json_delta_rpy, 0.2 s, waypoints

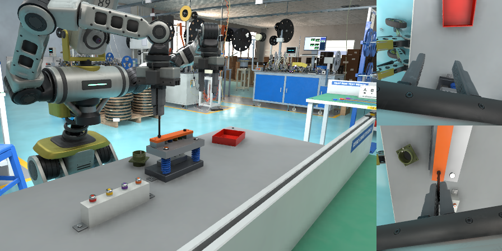R 457 -24 992, 0 0 -100, 93 36 0, 5. L 374 310 1022, 0 0 -100, 100 0 0, 50. Base. Camera 1033 -564 1143, -63 74 -24, 75 66 2

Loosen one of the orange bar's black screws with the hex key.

{"right": {"position": {"x": 0.6, "y": 0.2, "z": -1.0}, "rotation": {"roll": 0.0, "pitch": 0.0, "yaw": 6.0}, "grip": 0.00}, "left": {"position": {"x": 0.1, "y": 0.0, "z": -0.1}}, "base": {"forward": 0.1, "left": 0.0, "turn_left": 0.0}}
